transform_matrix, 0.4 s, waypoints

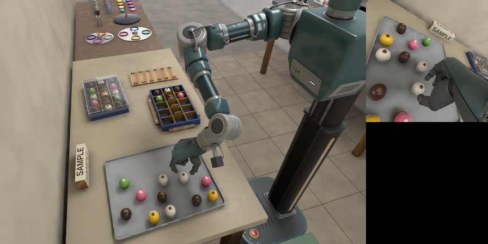R 509 75 906, 2 -1 -100, 92 -38 2, 21, tips 15 21 124, 15 72 125, 7 43 75, -10 40 66, -21 39 60. Base. Camera 653 523 1559, -22 -70 -68, -96 29 0
matrix: 0.385 0.923 0.020 0.509 0.923 -0.385 -0.008 0.075 0.000 0.022 -1.000 0.906; gripper: 0.021; thumb: 0.015 0.021 0.124; index: 0.015 0.072 0.125; middle: 0.007 0.043 0.075; ring: -0.010 0.040 0.066; little: -0.021 0.039 0.060
base: 0.000 0.000 0.000

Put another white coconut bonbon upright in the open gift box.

matrix: 0.385 0.923 0.020 0.511 0.923 -0.385 -0.009 0.076 0.000 0.022 -1.000 0.887; gripper: 0.016; thumb: 0.015 0.025 0.124; index: 0.015 0.068 0.125; ring: -0.010 0.040 0.067
base: 0.000 -0.001 0.000
